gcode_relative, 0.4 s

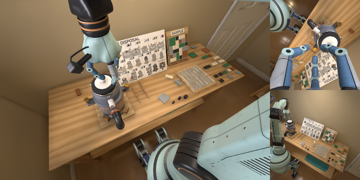R 291 159 371, 0 1 -100, 99 17 0, 34, tips 0 -25 147, 22 12 147, -21 12 147. Base. Camera 43 181 637, 50 -23 -83, -42 -91 0

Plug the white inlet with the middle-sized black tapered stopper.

G91 G1 X0.0 Y0.0 Z0.0 A0.0 B0.0 C0.0 S34.1
M100 (base) -8.8 -61.6 0.0
